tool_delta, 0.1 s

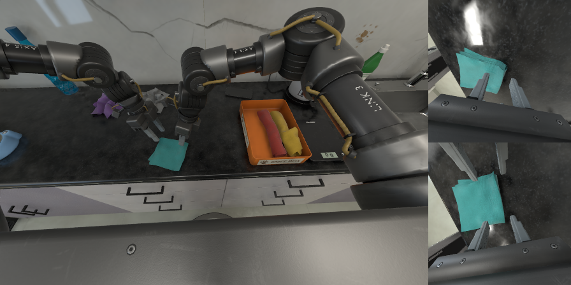R -121 463 335, -28 96 -1, 19 7 98, 46. L -226 463 355, 29 95 -13, 20 7 98, 45. Base. Head -3 56. Camera 522, 0 83 56, 100 0 0

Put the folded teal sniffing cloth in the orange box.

R497496514500501500500 L500496515 B500500500
